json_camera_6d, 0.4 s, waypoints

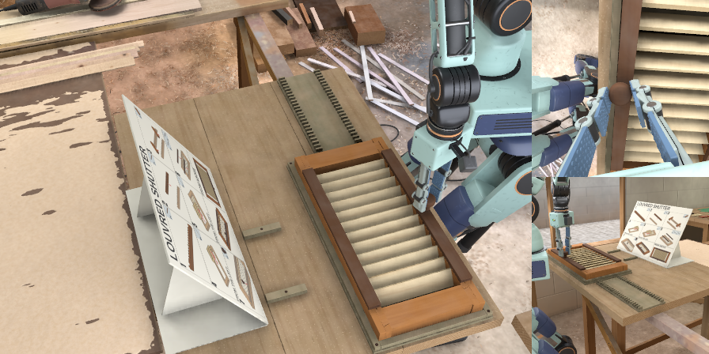R 323 38 1289, 3 69 73, -80 45 -40, 31. Camera 1056, -2 -69 -73
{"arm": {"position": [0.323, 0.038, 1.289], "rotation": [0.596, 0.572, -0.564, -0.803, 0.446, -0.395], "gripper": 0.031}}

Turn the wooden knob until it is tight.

{"arm": {"position": [0.323, 0.038, 1.290], "rotation": [0.128, 0.720, -0.682, -0.991, 0.109, -0.071], "gripper": 0.018}}
